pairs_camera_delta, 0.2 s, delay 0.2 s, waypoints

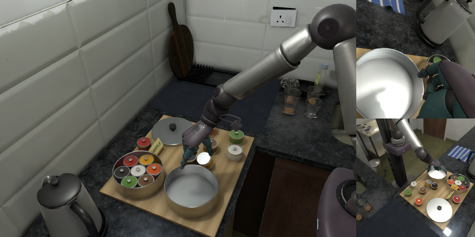R 63 138 967, 5 79 61, -88 33 -35, 68, tips 15 -10 124, 16 105 124, 6 42 76, -10 40 65, -21 39 59. Base. Camera 834, -5 -79 -61

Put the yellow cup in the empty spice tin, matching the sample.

position x=+2 y=-1 z=+2 rotation rx=+0.4 ry=-1.7 rz=-0.3 grip=-12 thumb thumb_x=+0 thumb_y=+8 thumb_z=+1 index index_x=-2 index_y=-10 index_z=+2 middle middle_x=+1 middle_y=+1 middle_z=-2 ring ring_x=+0 ring_y=+0 ring_z=+0 little little_x=+0 little_y=+0 little_z=+0 | base forward=+0 left=+0 turn_left=+0.0
